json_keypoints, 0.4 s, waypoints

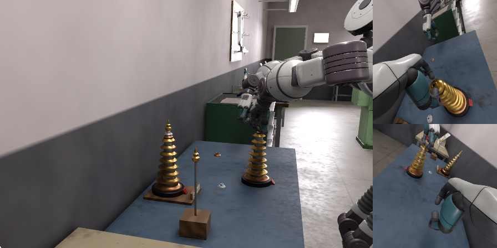R 646 -239 197, -1 3 -100, 28 96 3, 11, tips 24 35 133, 26 78 135, 9 54 93. L 546 142 236, 1 -2 -100, -49 87 -2, 18, tips 24 -31 133, 26 -84 136, 9 -55 86. Base. Camera 464 1707 603, 26 -94 -21, -96 -26 1
{"right": {"points": [646.2, -242.6, 316.7, 641.3, -253.3, 196.3, 649.8, -223.9, 197.3], "thumb": [24.1, 35.3, 133.2], "index": [26.3, 78.3, 135.2], "middle": [8.7, 54.4, 92.9]}, "left": {"points": [544.8, 144.5, 355.9, 537.0, 158.2, 235.5, 555.5, 125.6, 236.4], "thumb": [24.1, -31.2, 133.4], "index": [26.0, -83.7, 135.5], "middle": [8.6, -54.6, 85.7]}, "base": [0.0, 0.0, 0.000]}

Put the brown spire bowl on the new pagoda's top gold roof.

{"right": {"points": [731.6, -224.1, 236.7, 728.8, -233.7, 116.3, 737.0, -206.6, 117.3], "thumb": [24.1, 37.8, 132.7], "index": [26.3, 78.9, 134.9], "middle": [7.7, 54.4, 92.9]}, "left": {"points": [542.1, 165.3, 389.6, 534.9, 177.2, 269.2, 552.2, 147.2, 270.2], "thumb": [24.0, -33.2, 133.3], "index": [25.5, -82.4, 135.3], "middle": [8.6, -54.4, 92.7]}, "base": [0.0, -0.1, 0.000]}
